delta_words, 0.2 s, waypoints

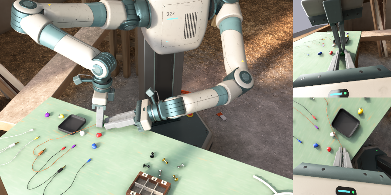R -176 814 911, -13 99 0, 3 0 100, 5. L -143 814 909, -95 32 3, 3 1 100, 20. Camera 830, 0 61 80, 100 0 0

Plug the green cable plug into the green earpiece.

R right 8 down 1 tipright 3 close 5 L left 2 down 1 tipaway 0 close 20
